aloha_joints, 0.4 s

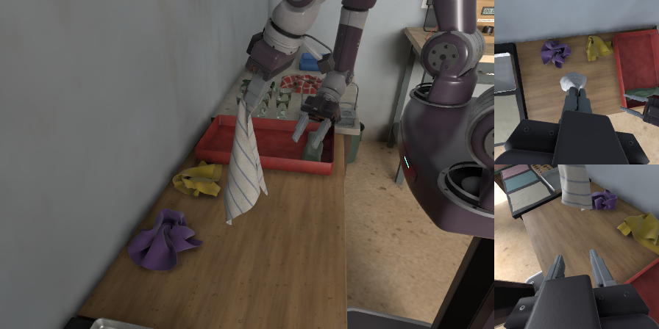R joints 30 17 60 96 78 54 -174, 365 -161 954, 30 74 -60, 93 -37 1, 50. L joints -17 -14 42 94 0 32 1, 453 64 1158, 41 -13 -90, -28 -96 1, 7. Torso joints 778. Base. Camera 297 685 1419, 23 -81 -55, -97 -26 -2
[-0.305, -0.237, 0.739, 1.644, 0.005, 0.550, 0.017, 0.07, 0.526, 0.302, 1.054, 1.682, 1.359, 0.951, -3.029, 0.53, 0.778, 0.000, 0.000, 0.000]

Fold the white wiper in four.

[-0.308, -0.237, 0.730, 1.645, 0.005, 0.558, 0.315, 0.08, 0.526, 0.302, 1.054, 1.682, 1.359, 0.951, -3.029, 0.53, 0.778, 0.000, 0.000, 0.000]
